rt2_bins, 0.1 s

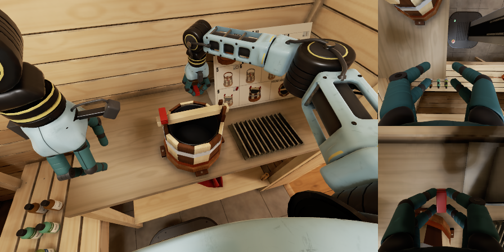R 602 -179 917, 10 -4 -99, -1 -100 4, 13, tips 19 -13 130, 19 15 130, -19 15 130, -19 -14 130. L 307 129 1071, 0 0 -100, -100 0 0, 39, tips 18 28 131, 19 -27 131, -19 -28 131, -19 27 131. Base. Head -15 54. Camera 124 -19 1362, 56 -15 -81, -26 -96 0

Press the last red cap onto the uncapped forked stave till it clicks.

0 113 133 143 125 129 128 255 128 128 128 128 128 128 128 128 128 128 128 128 128 128 128 128 128 128 166 128 128 128 128 128 128 128 128 128 128 128 128 128 128 128 128 128
